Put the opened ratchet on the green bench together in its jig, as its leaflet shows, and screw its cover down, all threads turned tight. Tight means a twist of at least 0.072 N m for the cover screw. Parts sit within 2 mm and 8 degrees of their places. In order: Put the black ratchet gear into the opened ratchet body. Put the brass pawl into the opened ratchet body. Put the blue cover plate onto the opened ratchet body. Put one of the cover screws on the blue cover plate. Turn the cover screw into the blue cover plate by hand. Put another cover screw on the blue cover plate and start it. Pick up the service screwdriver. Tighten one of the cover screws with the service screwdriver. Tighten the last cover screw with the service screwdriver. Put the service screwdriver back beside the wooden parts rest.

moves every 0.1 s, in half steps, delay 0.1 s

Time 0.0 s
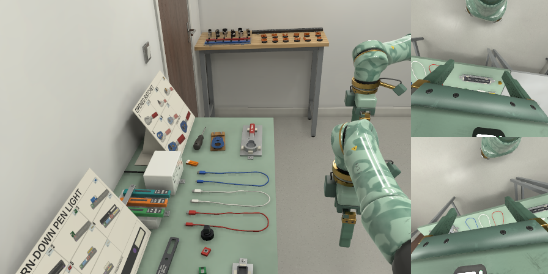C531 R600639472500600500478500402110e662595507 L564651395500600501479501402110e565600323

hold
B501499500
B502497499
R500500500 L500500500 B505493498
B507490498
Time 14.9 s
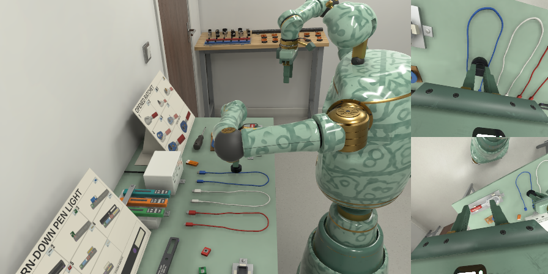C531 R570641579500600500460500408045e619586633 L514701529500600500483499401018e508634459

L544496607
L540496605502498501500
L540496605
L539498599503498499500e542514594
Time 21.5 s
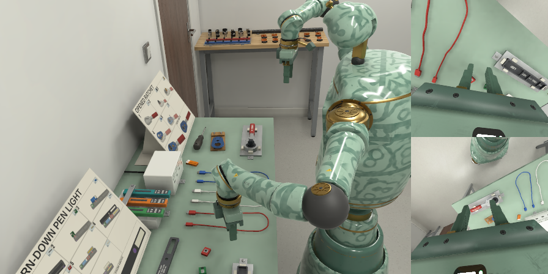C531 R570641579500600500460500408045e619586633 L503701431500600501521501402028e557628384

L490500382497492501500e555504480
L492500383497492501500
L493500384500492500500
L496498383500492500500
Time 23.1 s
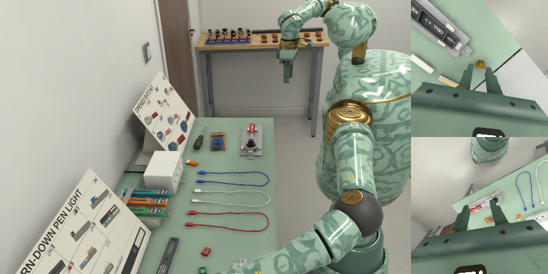C531 R570641579500600500460500408045e619586633 L503707357500600500535500406028e566631381

hold
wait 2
L498516495500498500500
L496532491500496500500
L498530492500496500500
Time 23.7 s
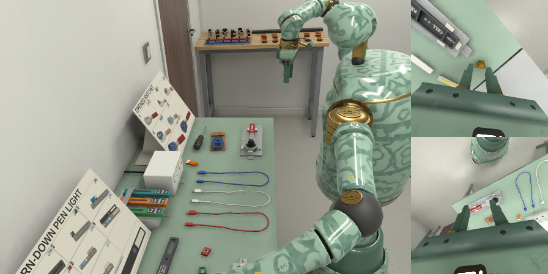C531 R570641579500600500460500408045e619586633 L502709356500600500536500407028e566631382

L499520497
hold
hold
L500500500
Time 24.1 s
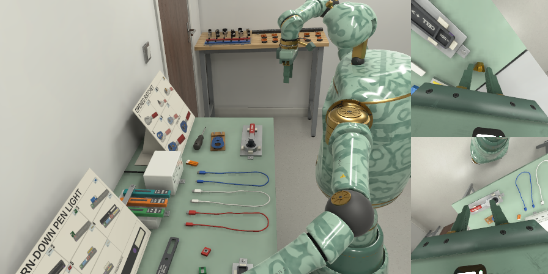C531 R570641579500600500460500408045e619586633 L502714355500600500537500407028e563631382

L500500500500500500472
hold
hold
hold
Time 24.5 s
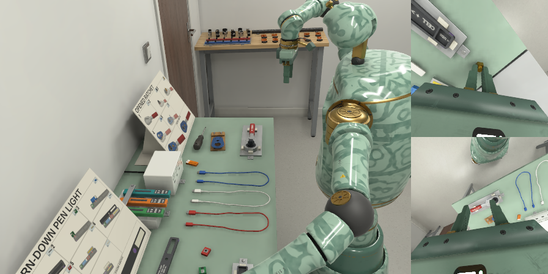C531 R570641579500600500460500408045e619586633 L502714355500600500537500407011e563631383

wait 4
L500500500
hold
hold
L502472501
L502446508500506500500
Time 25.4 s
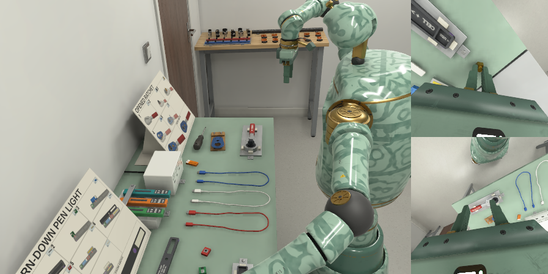C531 R570641579500600500460500408045e619586633 L502714355500600500537500407011e563631383

L505446540500532500500e538500489
L507460577500562500500e542502491
L508474601500582500500e536502493
L510482611503590499500e525502496
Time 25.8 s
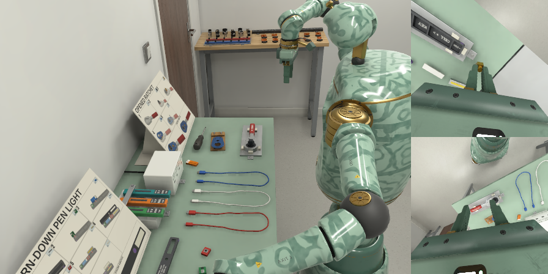C531 R570641579500600500460500408045e619586633 L503704364499600499515499401011e570631381

L512488614503592499500e513504498
L514488615501592498500e510502499
L511488616501594498500e500502500
L511488616503596499500e487502502
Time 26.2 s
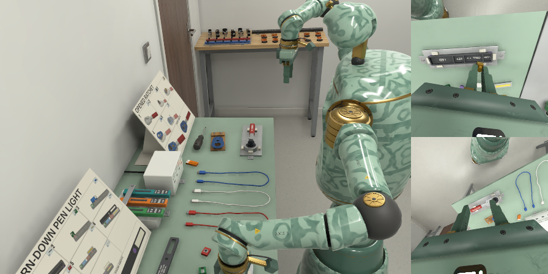C531 R570641579500600500460500408045e619586633 L505701387500600499451499413011e575631380

L511488616503594499500e477502504
L511488616503594499500e467500507
L512488614501594498500e457498508
L511488616501594498500
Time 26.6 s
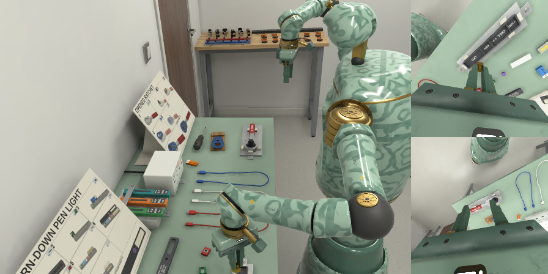C531 R570641579500600500460500408045e619586633 L506698411500600500407499464011e570631381

L511488616503592499500
L512488614503594499500
L513488612502594501500
L511488611500592500500
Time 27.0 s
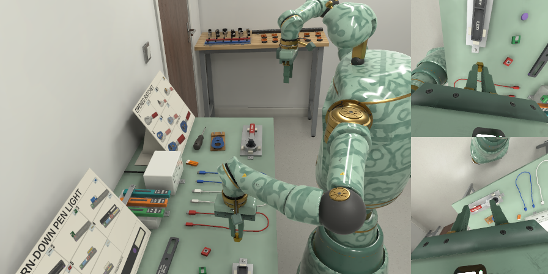C531 R570641579500600500460500408045e619586633 L508696436500600500405500532011e557630384

L510488613500592500500
L510488613503590499500e410486560
L511488611503592499500e411480570
L510486611502592501500
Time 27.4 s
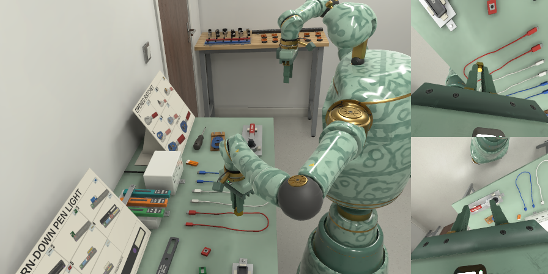C531 R570641579500600500460500408045e619586633 L511694460500600499447500585011e538628395

L510488611500592500500
L510486613501590498500
L510488611503590499500
L510488613503592499500
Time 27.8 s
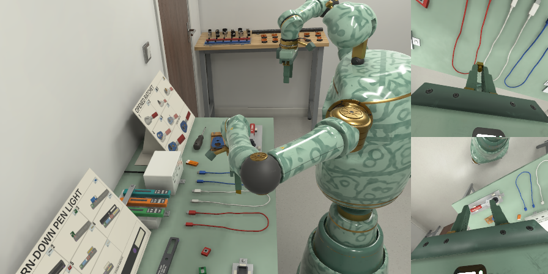C531 R570641579500600500460500408045e619586633 L513691484500600499512501599011e521625414

L510488611503590499500
L508488610503588499500
L507488595502576501500
L507490577502564501500
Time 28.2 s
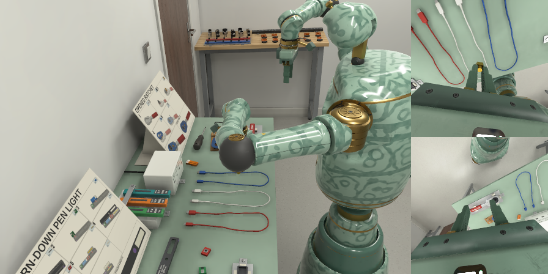C531 R570641579500600500460500408045e619586633 L515689508500600499572500569011e510626437

L504494555502546501500
L501496535502528501500
L500498516502514501500
L502498505
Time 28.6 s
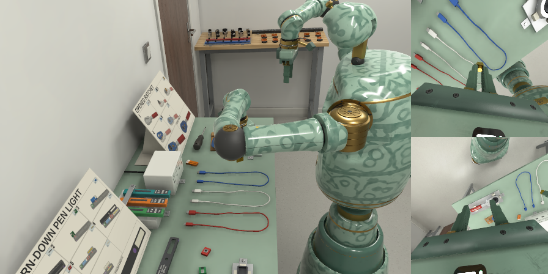C531 R570641579500600500460500408045e619586633 L516688520500600500592500539011e508627450

hold
hold
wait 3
L499498497
hold
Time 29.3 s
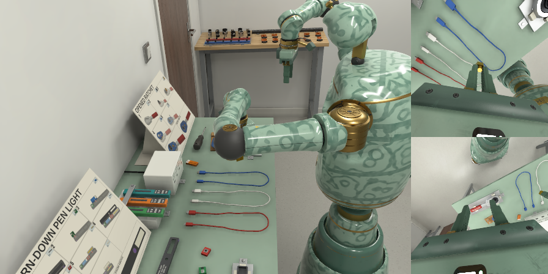C531 R570641579500600500460500408045e619586633 L516687521499600500593500538011e508628450

hold
hold
B501500497
B502501487
B504502472
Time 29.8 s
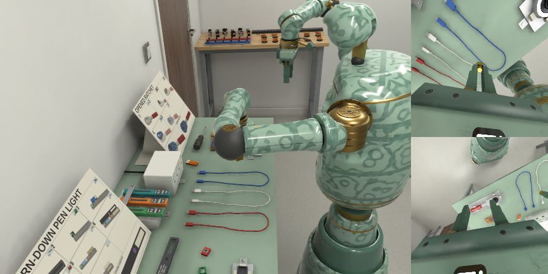C531 R571641580500600500459500409045e619586633 L515687522499600500593500537011e507628450

B506503457
B509503445
B510503436
B511504429
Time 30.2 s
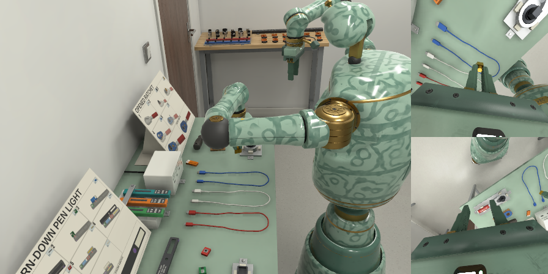C531 R578641586500600500447500415045e631586633 L515687536499600500597500524011e499628464

B511504426
B512504427
B511504431
B510504438
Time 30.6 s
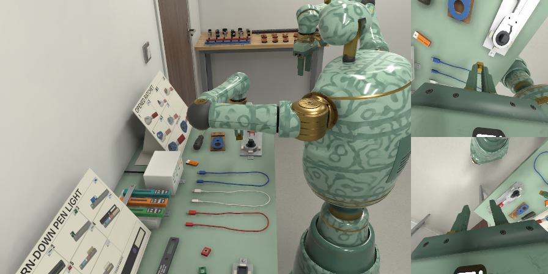C531 R592641596500600500429500430045e658586628 L520687562500600500600500500011e486628499

B508503447
B506502459
B504501473
B502501488
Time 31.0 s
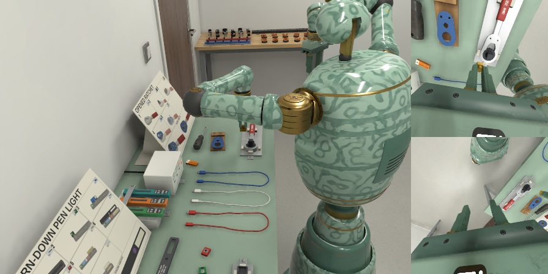C531 R601641599500600500421500439045e668586623 L524687575500600500599500488011e483628515

hold
hold
hold
hold
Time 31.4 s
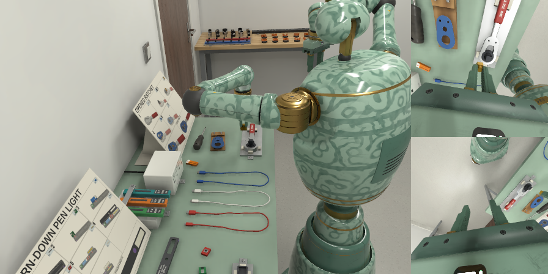C531 R601641599500600500420500440045e670586622 L525687575500600501599500487011e483628517

L511512509
L521528516
L530544524
L535550528
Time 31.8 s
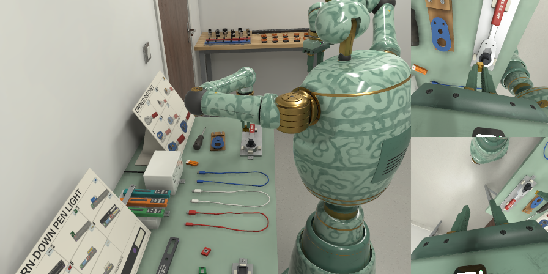C531 R601641599500600500420500440045e670586622 L528693579500600500599500487011e485631522

L529550523
L518544512
L509532505
L502522501
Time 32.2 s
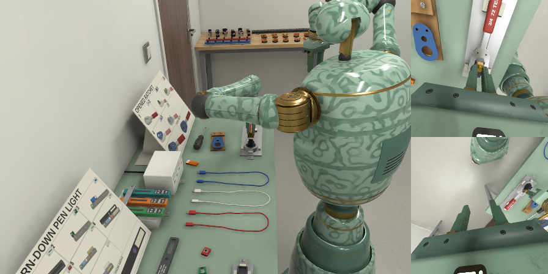C531 R601641599500600500420500440045e670586622 L533702582500600500599500487011e488637526

L500510500
hold
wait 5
L501502498
L500506500498502499500
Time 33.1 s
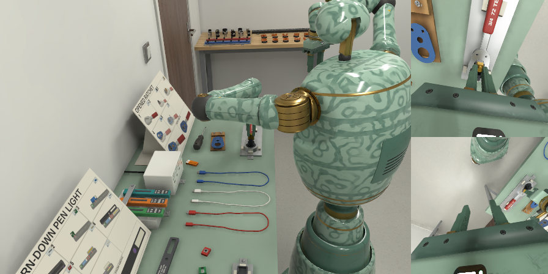C531 R601641599500600500420500440045e670586622 L533704582500600500599500487011e489639527

L500510500498504499500
L500510500
L501510498
L501510498
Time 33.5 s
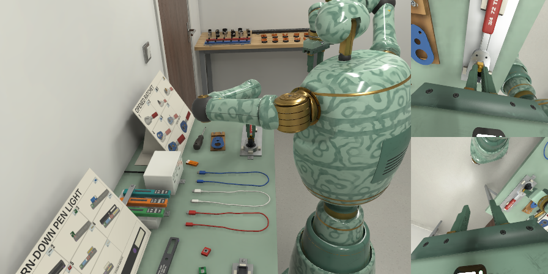C531 R601641599500600500420500440045e670586622 L533706582500600500599500485011e489640527

L502510501
L502510501
L501514498
L500516496
